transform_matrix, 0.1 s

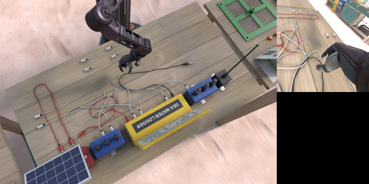R 257 -462 90, 25 -33 -91, -96 -20 -19, 15, tips 12 20 105, 13 59 105, 6 36 62, -8 34 56, -18 33 50. Base. Camera 509 -885 1231, -11 30 -95, 86 51 6
matrix: 0.125 -0.960 0.249 0.257 -0.923 -0.204 -0.325 -0.462 0.363 -0.189 -0.912 0.090; gripper: 0.015; thumb: 0.012 0.020 0.105; index: 0.013 0.059 0.105; middle: 0.006 0.036 0.062; ring: -0.008 0.034 0.056; little: -0.018 0.033 0.050
base: 0.000 0.000 0.000

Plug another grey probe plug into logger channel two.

matrix: -0.116 -0.991 0.068 0.213 -0.923 0.083 -0.375 -0.410 0.366 -0.107 -0.924 0.088; gripper: 0.016; thumb: 0.013 0.020 0.105; middle: 0.006 0.036 0.063; little: -0.017 0.033 0.050
